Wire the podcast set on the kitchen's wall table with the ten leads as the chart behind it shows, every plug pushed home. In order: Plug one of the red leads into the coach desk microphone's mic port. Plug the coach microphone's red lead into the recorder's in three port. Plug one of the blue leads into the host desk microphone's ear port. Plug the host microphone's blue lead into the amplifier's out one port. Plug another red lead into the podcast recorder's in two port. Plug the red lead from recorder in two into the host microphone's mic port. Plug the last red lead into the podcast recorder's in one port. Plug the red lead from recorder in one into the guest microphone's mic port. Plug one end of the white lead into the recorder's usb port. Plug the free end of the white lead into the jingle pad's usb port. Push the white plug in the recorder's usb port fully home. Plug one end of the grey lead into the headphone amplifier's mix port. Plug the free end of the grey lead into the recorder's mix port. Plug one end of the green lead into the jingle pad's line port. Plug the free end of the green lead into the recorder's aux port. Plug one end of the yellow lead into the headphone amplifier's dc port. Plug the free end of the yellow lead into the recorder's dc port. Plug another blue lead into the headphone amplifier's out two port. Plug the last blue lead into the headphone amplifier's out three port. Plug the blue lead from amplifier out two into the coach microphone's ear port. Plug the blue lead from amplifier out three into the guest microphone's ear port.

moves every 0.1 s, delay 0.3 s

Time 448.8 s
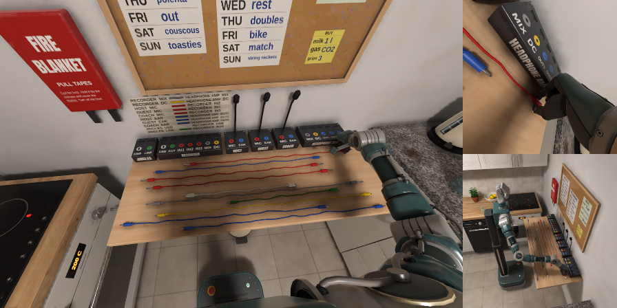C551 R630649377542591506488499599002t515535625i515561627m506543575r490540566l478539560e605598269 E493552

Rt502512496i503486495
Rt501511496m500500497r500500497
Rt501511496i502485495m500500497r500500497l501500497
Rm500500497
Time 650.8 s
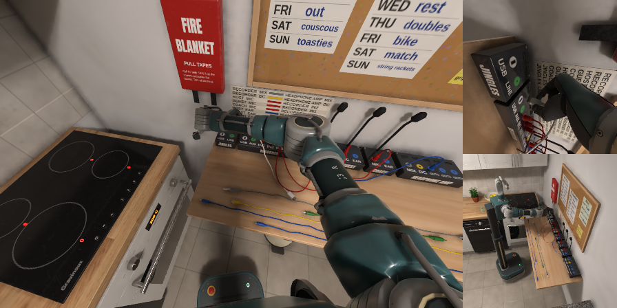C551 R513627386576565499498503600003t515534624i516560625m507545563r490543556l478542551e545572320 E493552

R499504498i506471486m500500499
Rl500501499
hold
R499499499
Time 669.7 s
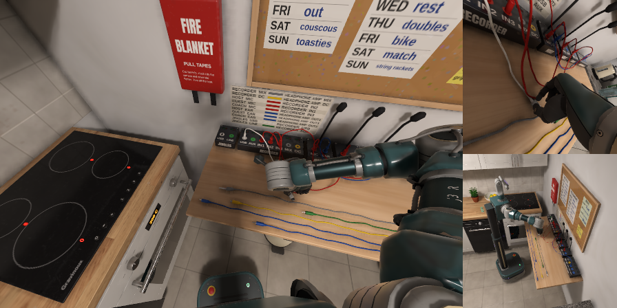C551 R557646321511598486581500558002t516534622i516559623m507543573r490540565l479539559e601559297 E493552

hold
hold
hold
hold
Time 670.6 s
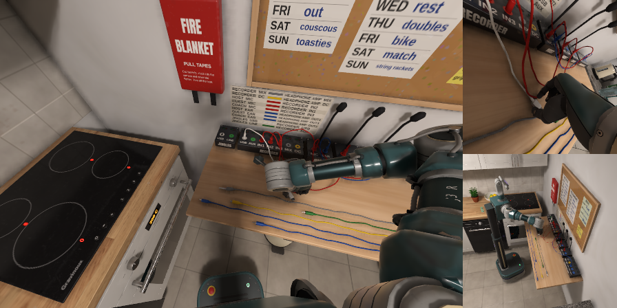C551 R557646320511598486581500558011t515528624i515566625m507543574r490541566l478539559e601559297 E493552

hold
hold
R499503499
R499501499
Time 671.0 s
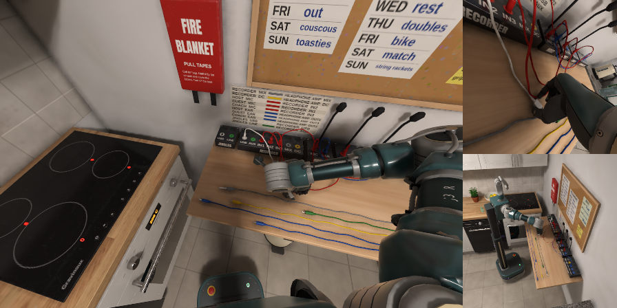C551 R557647321511599486581499558011t515528624i515565625m507544574r490541566l478539559e601560298 E493552

hold
hold
hold
Rt500505500i500496500
hold
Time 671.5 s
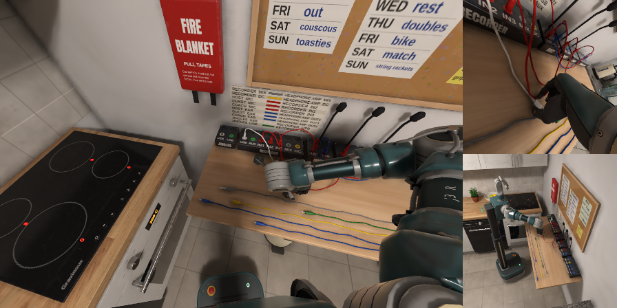C551 R557647321510598486581500558011t515528624i515565625m507544574r490541566l478539559e601560298 E493552

Rt500505500
R498502498t500504500i501494500
Rt500504500
Rt500502500i500498500
Rt501505499i501492498r500500499
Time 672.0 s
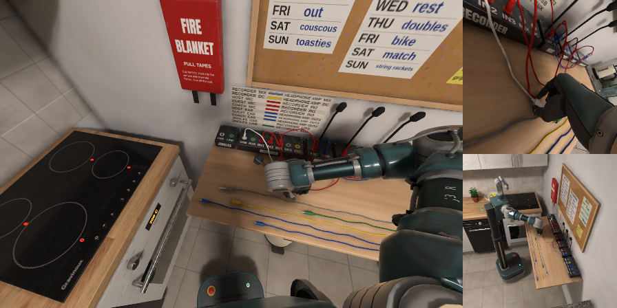C551 R557647321510598486581500558006t515533624i515564626m507543574r490541566l478539559e601560297 E493552

Rt501510497i502487496m500500497r500500497l501500498
hold
Rm500500497r500500497l501501497
Rm500500497r500500497
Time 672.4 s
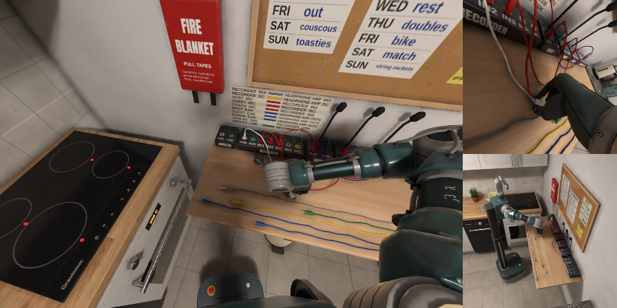C551 R557647321511598486581499558004t515535624i515564626m507544574r490541566l478539559e601560298 E493552

Rm500500497l501500498
Rm500500497r500500497l500500498
R498502498m500500497l500500498
R498500498
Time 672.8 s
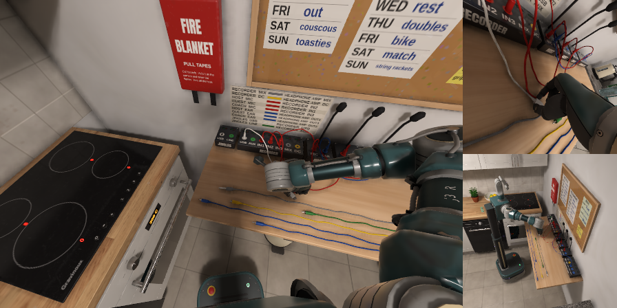C551 R557647321511598486581499558002t514536624i515563626m507544569r490540561l479540556e601560297 E493552

R498497498m500500497r500501497l500501498
R497493498500499500500
R496486499501497500500m500500497l500501498
R492479500502494499500
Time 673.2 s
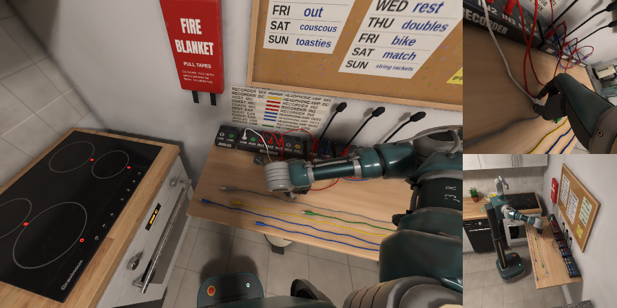C551 R557646320510598486581500558002t514536624i515562626m507544566r490541559l479540554e601559297 E493552

R488473502502491499500m500501498r499501499l500501499e500487501
R482470504503487499500e497484504
R477473508503486498500
R473481513504485498500
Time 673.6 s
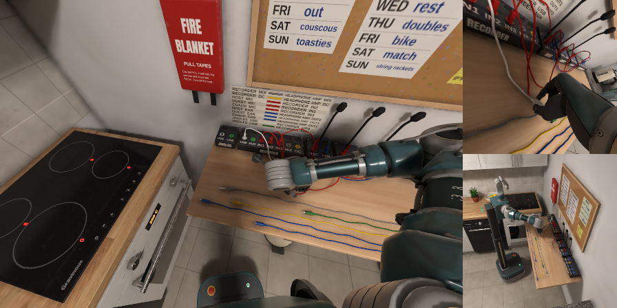C551 R554639321512599489577498564003t514535624i515561626m507544563r490541557l478541552e601556297 E493552

R469490519504485498500
R467496522504485498500
R466499524504485499500e476497519
R466500524504485499500
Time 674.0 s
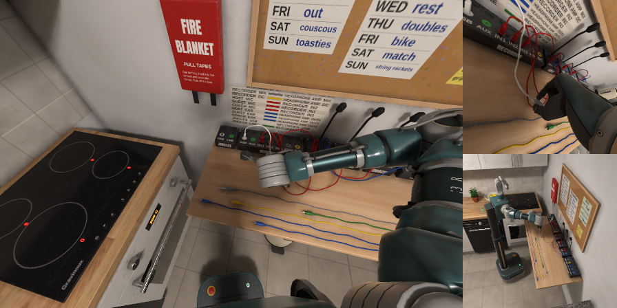C551 R544631327516599497561493579003t514535624i515561626m507545563r490542556l478542551e596553303 E493552

R467499524504485499500
R469499524504485498500
R476499527504485498500
R485499530504484499500e496493502
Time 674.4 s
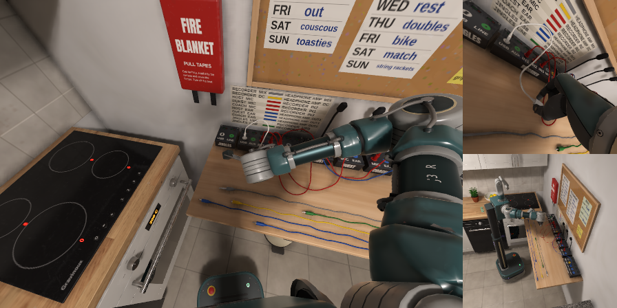C551 R531630338518598505543488589003t514535624i515561626m507545563r490542556l478542551e586551310 E493552

R496499534504484499500e505490497
R504499537505485499500
R508499538505485498500
R510500539504485498500r500501499
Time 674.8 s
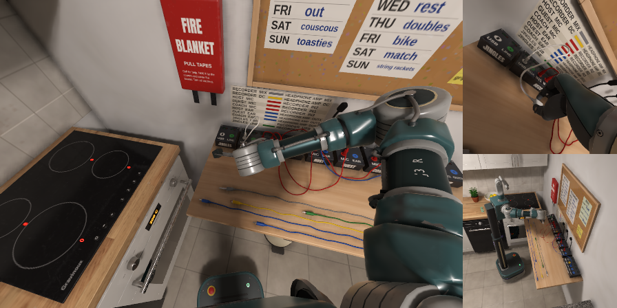C551 R525630350518597514522482596003t514535624i515561626m507545563r490542556l478542551e583549312 E493552

R509501536504486499500e516505490
R509504530503488499500t500496502i499504502m499499512r500498510l501497508e514509491
R507506521503492499500t500499502i500502502
R504507511502495500500t500500502i500500502
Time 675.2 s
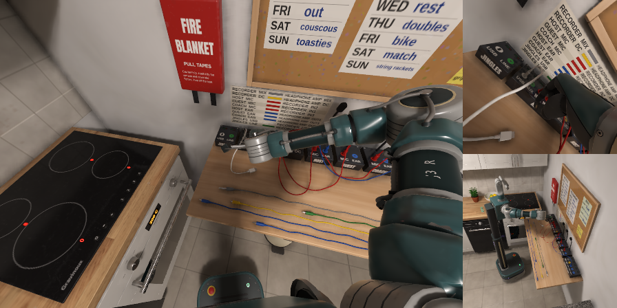C551 R528631367517596523502477597000t515541623i517553623m507545563r490543556l478542551e588549309 E493552

R500505504t500504500i500497500m500500503
Ri500495500
Rt500505499i500496499m500500499
Rt501509497i502492497m500500497r500500497l500501498
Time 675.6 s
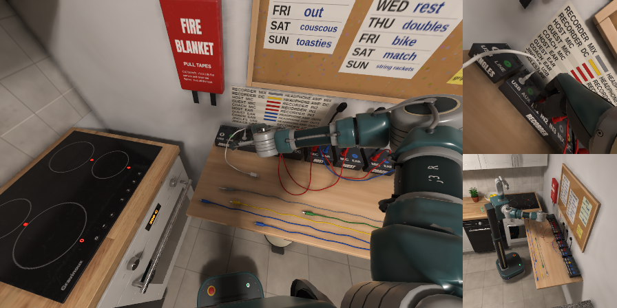C551 R529634373515595526493475597000t515541625i516555626m506544574r490540566l479539559e590552307 E493552

Rt501511497i502489496l501500497
Rt500505499i500497499m500500497r500500497
R499499499t500502499i500501500r500501498l500500499
Rt500502499m500500501r500500501l500500501
